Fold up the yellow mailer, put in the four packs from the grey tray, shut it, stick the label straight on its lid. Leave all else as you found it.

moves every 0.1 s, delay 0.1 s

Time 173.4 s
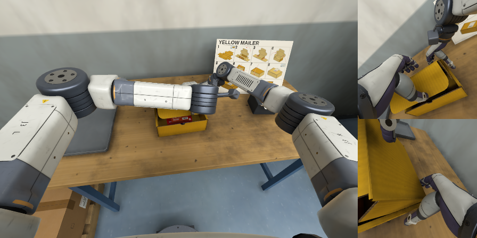C548 R523625395488597480414500552096t515488623i521604625m504606626r487607621l472604602e584566321 L513595365494595530518530406076t515499624i521408625m504407625r488407622l472406607e437550323 E498549

L499509503492500498500t501477500i499512501m500506500
R500500500 L499509503493500498500t502463495i499519499m500511499l500503501
L499512505495500499500t502466493i499518498m500511499
L499515507t501478493i500516497m500513498r500509500l500508500
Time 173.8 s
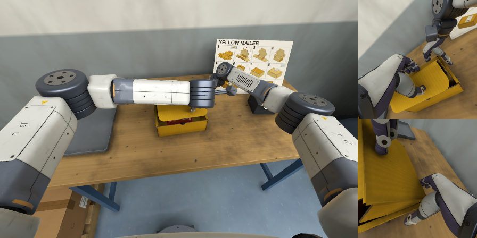C548 R523625395488597480414500552096t515488623i521604625m504606626r487607621l472604602e584566321 L513598365496598520518521404039t516473623i520423626m504416625r488412622l472411609e436551323 E498549

L498518510502500501500t500494498m500511499r500517500l500516500
L497520513506500501500t500503501i501503500m500506500r500514500l499512500
L497520512508500502500t500505502i500497501m500500501r500507500l499504500
R499501499 L497516509509500502500t500511502i500490502m500494501r500496500l500495500
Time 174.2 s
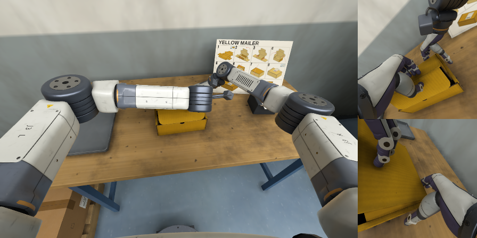C548 R523625395488597480415500553096t515488623i518607623m504606626r487607621l472604602e584566322 L513604369496597523518524405027t515472622i521433624m504427624r488427622l472425610e437555323 E498549

L497513505t501513502i500487501m500492501r500492500l501492499
Ri504497501 L498511505t501511502r500492500l501493499
Ri504497501 Lt501507500
Ri505498501 Lt501503500
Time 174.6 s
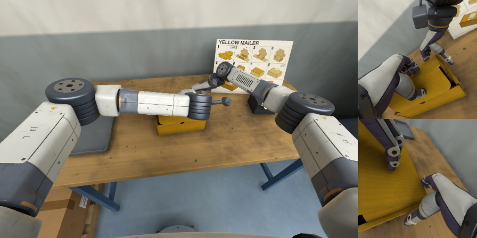C548 R523625395488597480415500553096t515488623i519606624m504606626r487607621l472604602e584566321 L512607370494596529517530406054t515489625i521420625m504420625r488419622l473417609e437557323 E498549

L499501501502500500500t501500500
Lt501498500
Ri504500500 L500500500501500500500t501496500
Le500497500
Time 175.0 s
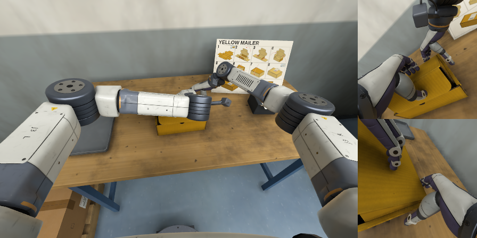C548 R523625395488597480415500553096t515488623i521606624m504606626r487607621l472604602e584566321 L512607370494595530517531406058t515492624i521419625m504419625r488419622l473417609e437557323 E498549

Lt501495500
L500500501t501494500
Ri502500500 Lt501493500
hold
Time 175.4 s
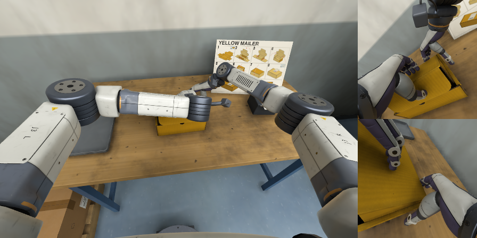C548 R523626395488597480415500553096t515488623i522605624m504606626r487607621l472604602e583567321 L512608370494595530517530406057t515491624i521419625m504419625r488419622l473417609e437557323 E498549

Lt501492500
hold
Lt501492500
Ri502501500 L500496501
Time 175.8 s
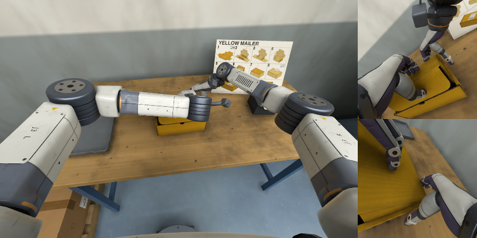C548 R523625395488597480415500553096t515488623i521605624m504606626r487607621l472604602e583567321 L512608370494595530517530406054t515489624i521419625m504419625r488419622l473417609e437557323 E498549

L500492502
L499490503
L499491504t501495500
L499494505
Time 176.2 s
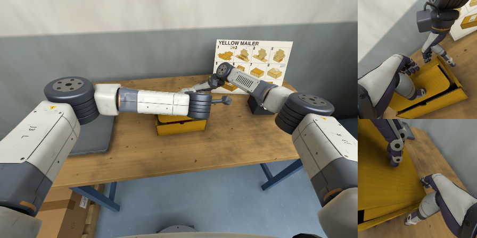C548 R523626395488597480415500553096t515488623i522606624m504606626r487607621l472604602e583567321 L512605371494595530517530406052t515487624i521419625m504419625r488419622l473417609e437556323 E498549

L499497505t501495501
L499499505
Ri501499500 L499500506t502496500
L499500505
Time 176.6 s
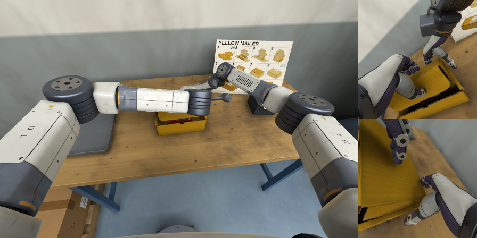C548 R523626395488597480415500553096t515488623i522606624m504606626r487607621l472604602e584567321 L512604372494595530517530406052t514487625i521419625m504419625r488419622l473417609e437555323 E498549

L499500503
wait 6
Lt502496500
hold
hold
Ri501499500 L499507500499501500500
Ri501497501 L499514499499502500500
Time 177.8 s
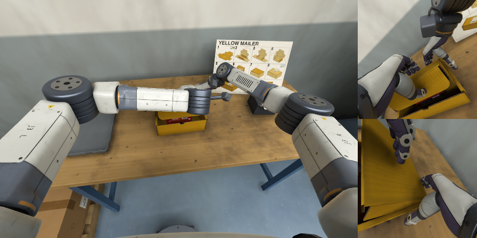C548 R523626395488597480415500552096t515488623i521606624m504606626r487607621l472604602e584567321 L512604373494595530517530406053t515487625i521419625m504419625r488419622l473417609e437555323 E498549

Ri501496501 L499519496504501501500e501506500
Ri501494502 L500519493511501502500t501498499i500498500m500498500r500499500l500499500e506508500
Ri501493502 L502515489515500502500
R500498500i501493502 L503511487513500502500t500499499i500498500m500498500r500498500l500498500
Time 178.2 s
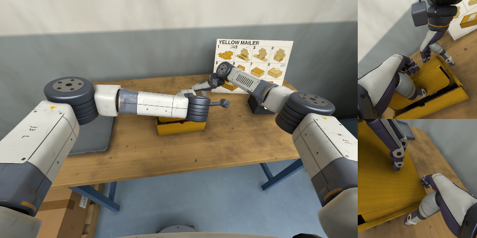C548 R523625395488597480415500552096t515488623i521604624m504606626r487607621l472604602e584566321 L512609371494594534515535408053t516488625i521419625m504419625r488418622l473416609e437556323 E498549

R503490504i501491502 L501508488502500500500t500499500
R508479508t500504501i500488503m500496500r500496500l500498501 L499504492491500499500
R520471510502501501500i500489503 L498502495484500497500t499500501
R531472507505504502500t500503501i500498501 L497502495483500497500t499502500
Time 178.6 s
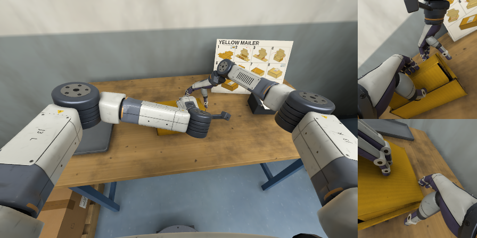C548 R524621396488597480415500552096t515488623i522596626m504606625r487606622l472604602e583565322 L512612367493592539515539409056t516487624i521416625m504416625r488417622l473414609e438560322 E498549

R537478501510508503500i500508499 L497503496483500497500m500502500e490498499
R534484494513511505500i500510498 L497503497483500497500t499502500e491498499
R531491486515513506500i500508498 L496504498482500497500m500503500
R529494483515513506500 L494505499482500497500m500504500
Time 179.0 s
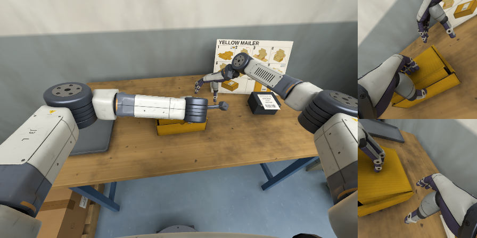C548 R536612398483598493420491559094t515491624i521599626m504603625r488603622l473602603e599562315 L511613365497599517516517403058t515489624i521417625m504414625r488417622l473414609e434559322 E498549

R528496481515513505500e550497459 L494504500483500497500
R528496482515513505500e543494460 L495505501484500497500
R528496481515513506500 L497506501487500498500m500502500
R528496482515513506500i500503499 L499507501
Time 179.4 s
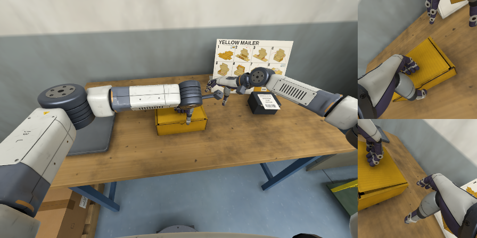C548 R548610392477596517433472569095t515491624i521599626m504603625r488603622l473602603e619561300 L510615364502600493516493402057t515490624i521417625m504417625r488417622l473414609e432560322 E498549

R526497482514512505500 L500503500502500501500
R522498483513510505500e521508465 L500498499510500502500m500499500
R520498485512509505500e516523465 L500494499513500502500m500498500e498493500
R520498486512510504500e512530464 L500494499514500502500
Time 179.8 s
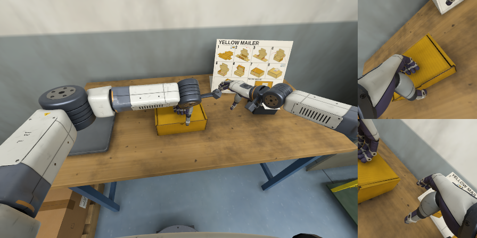C548 R558608386475588539447453571095t515491624i521599626m504603625r488603621l472602603e630561285 L509616364501600493516493402057t515490624i521417625m504419625r488417622l473414609e432561321 E498549

R521498487511510504500e508531465 L500494499513500502500t500496500i500504500m500504500r500503500l500504500
R515498491508507503500e504522476 L491492497510500502500t500488500i500513500m500512500r500512500l500513500
Re502510488 L479487496506500501500t500488500m500512500
L467485495503499501500t500489500i500512500m500512500r500512500l500512500
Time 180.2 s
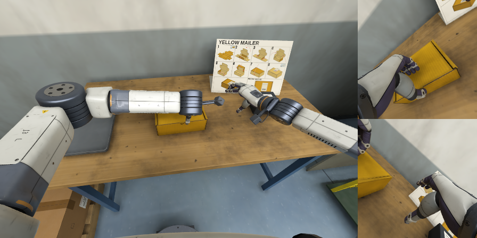C548 R565607381476580554459441569095t515491624i521599626m504603625r488603622l472602603e634571272 L508613364498599510516510402049t515486624i521421625m504422625r488420622l473419609e430559322 E498549

L463484495t500492500i500504500m500505500l500505500
L473488496500500500500t500497500i500504500m500504500r500505500l500504500
Lt500497500
Lt500497499i500503500m500502500
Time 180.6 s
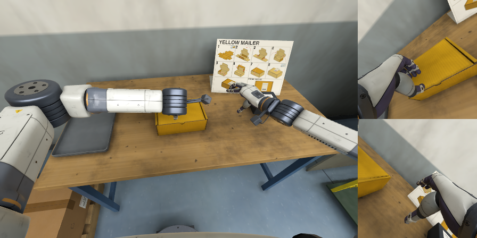C548 R566606381476580555459440569095t515491624i521599626m504603625r488603622l472602603e634572271 L496607362498599513517513402027t515475624i521432625m504432625r488432622l473430609e419556319 E498549

Lt500498500i500501500
Lt500495499i500502500m500502500
Lt500500501i500499500m500499500
Re501491503 Lt500501500m500499500
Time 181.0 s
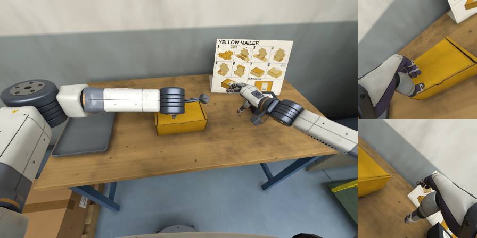C548 R566607381476580555459440569095t515491624i521599626m504603625r488603622l472602603e634572271 L495607362498599513516513402022t515472624i521434625m504434625r488433622l473431609e418555319 E498549

Re502485505 L500500500i500499500
Re503482505 Lt500501500
Re502485505
Re502485504
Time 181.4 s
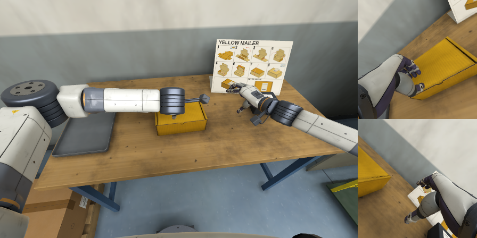C548 R566607381476580555459440569095t515491624i521599626m504603625r488603622l472602603e635568273 L495607362498599513516513402024t515473624i521434625m504433625r488433622l473431609e418556319 E498549

Re501485505
Re501484505
Re500485506
Re500486505
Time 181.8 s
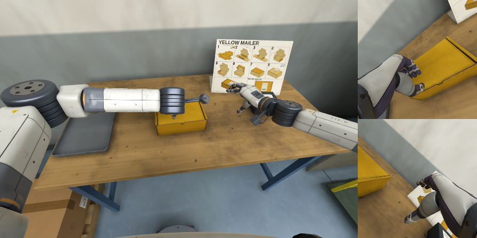C548 R566607381476580555459440569095t515491624i521599626m504603625r488603622l472602603e635562275 L495607362498599513516513402024t515473624i521434625m504433625r488433622l473431609e418555319 E498549

Re500485505
Re499485506
Re498483508
Re499482506
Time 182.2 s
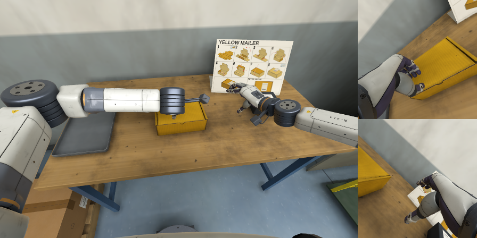C548 R566607381476580555459440569095t515491624i521599626m504603625r488603622l472602603e635556277 L495607362498599513516513402024t515473624i521434625m504433625r488433622l473431609e418555319 E498549

hold
Re499493503
hold
hold
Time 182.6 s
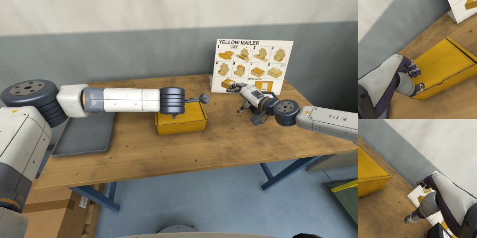C548 R566607381476580555459440569095t515491624i521599626m504603625r488603622l472602603e635551279 L495607362498599513516513402024t515473624i521434625m504433625r488433622l473431609e418555319 E498549

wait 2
Rl500499501
Rt500499500i501504499r500492501l500498501
Rt500498500i502505499m501502500r500464495l500483505
Rt500497499i502506498m502503500r501444473l505451498
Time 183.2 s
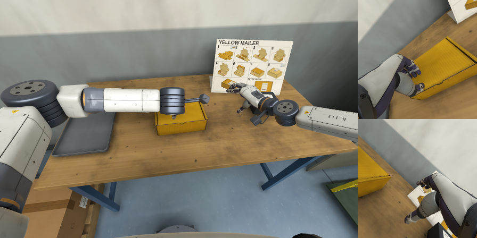C548 R566607381476580555459440569095t515491624i521600626m504603625r488601622l473602604e634551279 L495607362498599513516513402024t515473624i521434625m504433625r488433622l473431609e418556319 E498549

Rm502503500r502448449l507439471
Rm501502500r501472454l505457454
Ri501503499r501493471l502484461
Rl500501481
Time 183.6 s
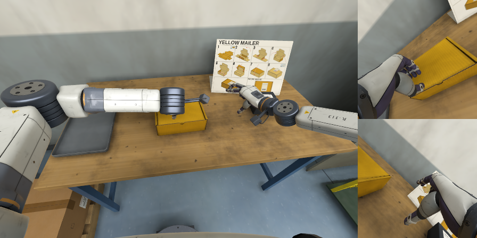C548 R566607381476580555459440569096t515488623i523603625m506606626r489540577l479539581e634551279 L495607362498599513516513402024t515473624i521434625m504433625r488433622l473431609e418556319 E498549

Rr500501496l500501494
Rr500500498l500501497
hold
R510500496503503501500t500517502i500488501m500489500l501500499 L498500502499504500500
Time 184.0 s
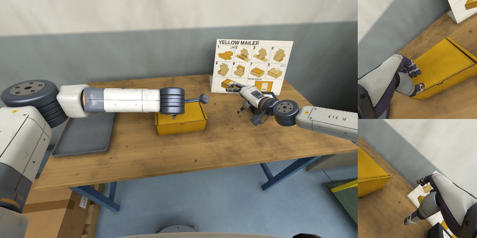C548 R566607381476580555459440569096t515488623i524605625m506606626r490540566l478539561e634551279 L495607362498599513516513402024t515473624i521434625m504433625r488433622l473431609e418556319 E498549

R527501489508508502500m500488500 L495499505497511501500
R542502483512511504500i500489500m500489500 L492498508495516502500
R547501481514512505500t500509499i500491499m500489499 L491497509494519502500e479489492
R546501481514512505500t500509500i500490500m500488500 L491498510494519502500
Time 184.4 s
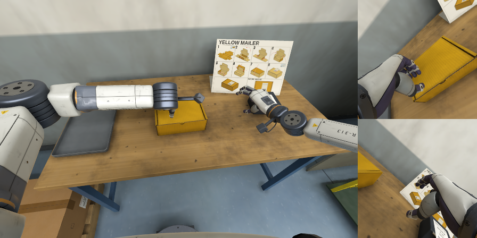C548 R577607377480572566469431566073t515505625i524592626m506594626r490540566l479539560e638555270 L493607364498600508501508400024t515473624i521434625m504433625r488433622l473431609e414555317 E498549

R545501482514513505500t500511500i500489500m500488500 L490498510494519502500
R544505483513513505500t500512500i500488500m500488500 L490499510494519502500
R546508486513513505500i500488500m500488500 L490498510494519502500
R545514490513512505500t500509500i500488500m500488500 L491498510494519502500
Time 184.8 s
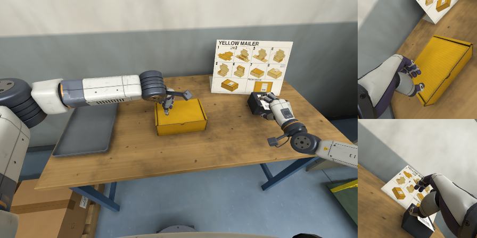C548 R595608371488557581485418556046t515517625i524578626m506579625r490540566l479539560e641556260 L490607367496600501475499403024t515473624i521434625m504433625r488433622l473431609e407552315 E498549

R543521497513512505500t500509500m500489500 L492498509494519502500
R540529504512512504500t500505500i500494500m500495500e493518522 L492498510494519502500
R536535510509510503500t500504500i500496500m500496500 L491499510494519502500
R527529512506506501500t500503499m500498499 L491499510494519502500e500498500
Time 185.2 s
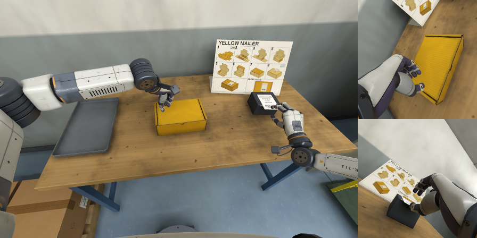C548 R613615370499542591498409542027t515526625i524567626m506567625r490540566l479539560e639560262 L486606371492599494451491413024t515473624i521434625m504433625r488433622l473431609e404550313 E498549

R514517507t500510497i499495498m500495498r500501498l500500498 L491498509494519503500e502496501
R504505502501501500500t500502500i500499500m500499500r500501500l500500499 L491498509494519503500e507498504
Ri500501500 L491498508494519502500e507501504
R500500500500501500500r500500501l500500501 L493499507495515501500
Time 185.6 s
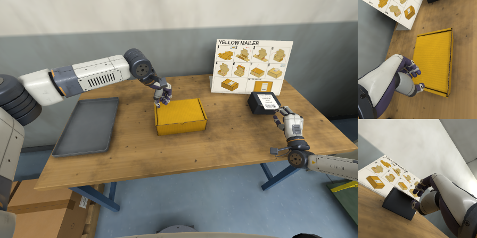C548 R618621373501539592500408539018t515531624i523564625m506564625r490541565l479539559e637565269 L482605374486598488431482430024t515473624i521434625m504433625r488433622l473431609e405549314 E498549

L497500504498508501500
Rt500499500
hold
L500499500500500500500
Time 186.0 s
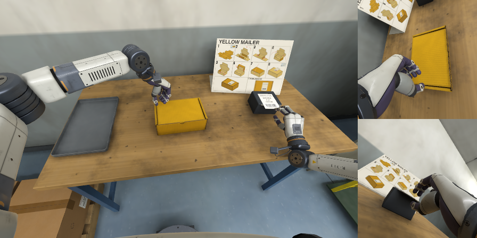C548 R618620372502539592500408539022t515528625i523565625m506565625r490541566l478539560e637564268 L481604375484598487424479438024t515473624i521434625m504433625r488433622l473431609e407549315 E498549

hold
L500500500
R500500503
R500499516
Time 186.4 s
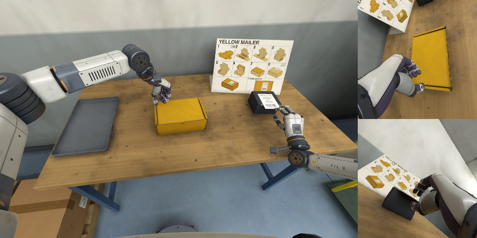C548 R618620373502539592500408539022t515528625i523566625m506565625r490541566l478539560e637564268 L481604375484598487424479438024t515473624i521434625m504433625r488433622l473431609e407549315 E498549

R501499529
R501499531
R501501522e492504516
R500500510
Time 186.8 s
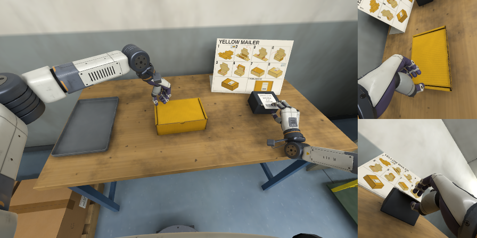C548 R618620382502539592500408539022t515528625i523566625m506565625r490541566l478539560e635567273 L481604375484598487424479438024t515473624i521434625m504433625r488433622l473431609e407549314 E498549

hold
hold
R500500500t500506500i500495500m500495500
hold
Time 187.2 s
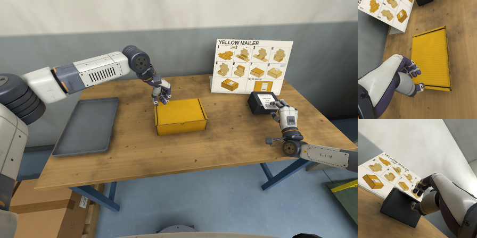C548 R618621384502539592500408539022t515528625i523565625m506565625r490540566l478539560e633568276 L481605375484598487424479438024t515473624i521434625m504433625r488433622l473431609e407549315 E498549

Ri500495500m500495500
Rt500505500i500495500m500495500
Rt500505500i500495500m500495500
Rt500505500i500495500m500495500
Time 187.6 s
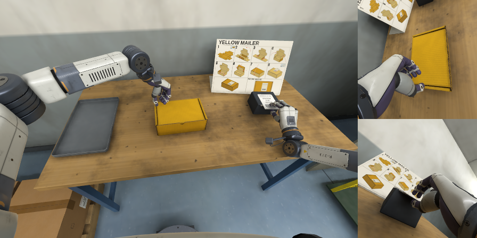C548 R618621384502539592500408539009t515535625i524559625m506558625r490541566l478539560e633568276 L481605375484598487424479438024t515473624i521434625m504433625r488433622l473431609e407549315 E498549

Rt500505500i500495500m500495500
Rt500505500i500495500m500495500
Rt500501500i500498500m500499500
Rt501508497i499497498m500497498r500500499l501500499
